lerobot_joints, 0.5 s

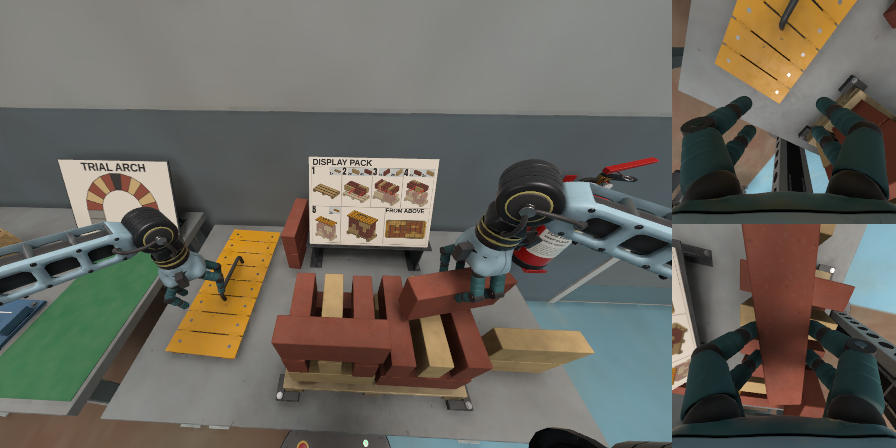R joints 92 79 -84 134 -84 96 49, 352 -271 381, 0 0 -100, -99 -10 0, 43, tips 18 -30 130, 19 29 131, -19 29 131, -19 -30 131. L joints 97 69 -112 110 -93 74 -24, 435 309 264, 0 0 -100, 42 -91 0, 66, tips 18 41 131, 19 -41 131, -19 -41 131, -19 41 131. Torso joints 756. Base. Camera 137 -7 779, 70 -5 -71, -7 -100 0
{"right_j1.pos": 92.1, "right_j2.pos": 79.0, "right_j3.pos": -83.9, "right_j4.pos": 133.6, "right_j5.pos": -84.5, "right_j6.pos": 95.6, "right_j7.pos": 49.0, "right_grip.pos": 38, "right_thumb_x.pos": 18.1, "right_thumb_y.pos": -30.2, "right_thumb_z.pos": 130.1, "right_index_x.pos": 18.6, "right_index_y.pos": 28.9, "right_index_z.pos": 130.8, "right_middle_x.pos": -18.6, "right_middle_y.pos": 29.0, "right_middle_z.pos": 130.9, "right_ring_x.pos": -18.6, "right_ring_y.pos": -30.1, "right_ring_z.pos": 130.7, "left_j1.pos": 97.2, "left_j2.pos": 68.7, "left_j3.pos": -112.5, "left_j4.pos": 110.3, "left_j5.pos": -93.1, "left_j6.pos": 74.4, "left_j7.pos": -23.6, "left_grip.pos": 59, "left_thumb_x.pos": 18.2, "left_thumb_y.pos": 41.1, "left_thumb_z.pos": 131.4, "left_index_x.pos": 18.6, "left_index_y.pos": -41.0, "left_index_z.pos": 130.9, "left_middle_x.pos": -18.6, "left_middle_y.pos": -41.1, "left_middle_z.pos": 131.1, "left_ring_x.pos": -18.6, "left_ring_y.pos": 41.4, "left_ring_z.pos": 131.1, "t1.pos": 756.3, "forward.pos": 0.0, "left.pos": 0.0, "turn_left.pos": 0.0}

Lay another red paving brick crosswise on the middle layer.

{"right_j1.pos": 89.6, "right_j2.pos": 74.3, "right_j3.pos": -85.8, "right_j4.pos": 137.7, "right_j5.pos": -87.5, "right_j6.pos": 92.8, "right_j7.pos": 69.5, "right_grip.pos": 25, "right_thumb_x.pos": 18.8, "right_thumb_y.pos": 2.1, "right_thumb_z.pos": 117.6, "right_index_x.pos": 18.6, "right_index_y.pos": -16.1, "right_index_z.pos": 107.7, "right_middle_x.pos": -18.6, "right_middle_y.pos": -15.1, "right_middle_z.pos": 107.8, "right_ring_x.pos": -18.6, "right_ring_y.pos": 15.0, "right_ring_z.pos": 107.6, "left_j1.pos": 97.1, "left_j2.pos": 68.9, "left_j3.pos": -112.5, "left_j4.pos": 110.4, "left_j5.pos": -93.2, "left_j6.pos": 74.2, "left_j7.pos": -23.7, "left_grip.pos": 60, "left_thumb_x.pos": 18.2, "left_thumb_y.pos": 41.1, "left_thumb_z.pos": 131.4, "left_index_x.pos": 18.6, "left_index_y.pos": -41.1, "left_index_z.pos": 130.9, "left_middle_x.pos": -18.6, "left_middle_y.pos": -42.2, "left_middle_z.pos": 131.0, "left_ring_x.pos": -18.6, "left_ring_y.pos": 41.7, "left_ring_z.pos": 131.1, "t1.pos": 757.4, "forward.pos": 0.0, "left.pos": -0.1, "turn_left.pos": 0.0}
